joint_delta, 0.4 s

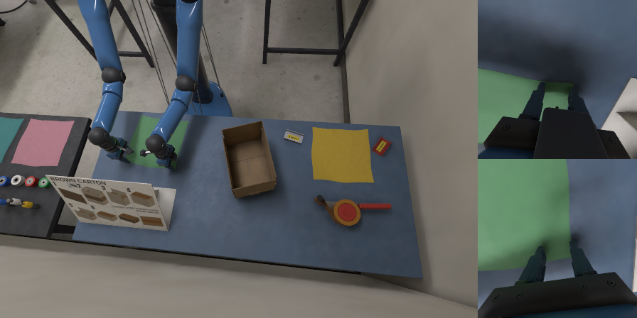R joints -12 36 65 2 -100 102, 631 -94 18, 0 4 -100, 100 0 0, 45. L joints -7 34 67 2 -101 98, 630 136 18, 0 -4 -100, 100 0 0, 45. Torso joints 627. Base. Camera 932 583 1067, -33 -11 -94, -17 98 -6

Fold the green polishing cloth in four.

R500502488500510500500 L501501485501513499500 B500500500
